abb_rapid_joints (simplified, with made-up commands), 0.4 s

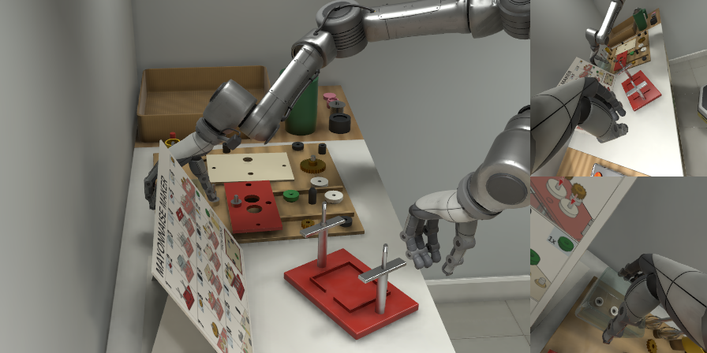R joints 52 63 -68 78 45 -52 69, 759 -499 83, 0 0 -100, 90 -43 0, 104, tips 9 -10 133, 25 112 135, 6 113 135, -11 113 131. L joints 60 45 -38 99 94 -80 -29, 653 115 248, 0 1 -100, -6 100 1, 14, tips 16 -35 134, 25 -66 135, 6 -66 135, -11 -66 131. Torso joints 812. Base. Camera 1401 765 925, -49 -72 -49, -83 56 0
T_ROB_R: MoveAbsJ [52.3,63.2,-67.5,78.5,45.3,-52.0,69.3], v10, fine, tool0;
T_ROB_R: g_MoveTo 103.7;
T_ROB_R: Set_thumb [8.7,-10.1,133.0];
T_ROB_R: Set_index [24.9,112.4,134.9];
T_ROB_R: Set_middle [6.5,112.8,135.3];
T_ROB_R: Set_ring [-11.4,113.2,131.3];
T_ROB_L: MoveAbsJ [60.3,44.8,-38.5,98.6,93.5,-80.5,-28.8], v10, fine, tool0;
T_ROB_L: g_MoveTo 14.1;
T_ROB_L: Set_thumb [16.1,-35.4,134.2];
T_ROB_L: Set_index [24.5,-65.7,135.2];
T_ROB_L: Set_middle [6.3,-65.7,135.3];
T_ROB_L: Set_ring [-11.2,-66.3,131.4];
Set_torso [812.0];
Set_base [0.0,0.0,0.0];

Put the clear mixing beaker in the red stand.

T_ROB_R: MoveAbsJ [51.7,62.9,-67.5,78.0,44.7,-51.5,69.5], v20, fine, tool0;
T_ROB_R: Set_thumb [8.8,-9.9,133.1];
T_ROB_R: Set_index [24.9,112.2,134.9];
T_ROB_R: Set_middle [6.5,112.7,135.4];
T_ROB_R: Set_ring [-11.4,113.0,131.4];
T_ROB_L: g_MoveTo 14.2;
T_ROB_L: Set_thumb [15.8,-35.8,134.3];
T_ROB_L: Set_index [24.7,-65.8,135.0];
T_ROB_L: Set_middle [6.3,-65.5,135.4];
T_ROB_L: Set_ring [-11.3,-66.2,131.4];
